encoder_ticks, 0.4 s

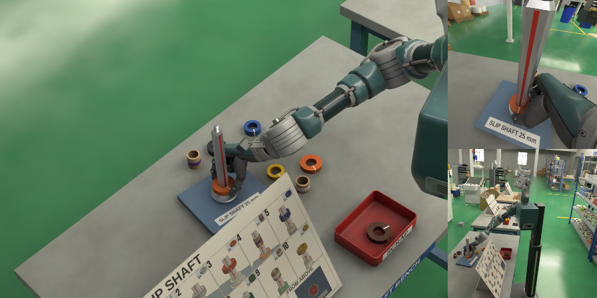R joints 44 28 -76 99 7 -65 112, 558 35 61, 20 46 -87, 91 -41 -1, 34, tips 15 14 124, 15 79 126, 7 45 62, -10 43 56, -22 41 51. Torso joints 753. Base. Camera -86 976 1396, 38 -57 -73, -87 -48 -8
2547,2370,1188,3180,2131,1307,3325,34,15,14,124,15,79,126,7,45,62,-10,43,56,-22,41,51,753,0,0,2048

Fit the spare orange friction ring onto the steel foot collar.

2547,2369,1188,3178,2131,1308,3325,45,15,6,124,15,88,125,7,44,67,-10,41,58,-21,39,53,753,0,0,2048
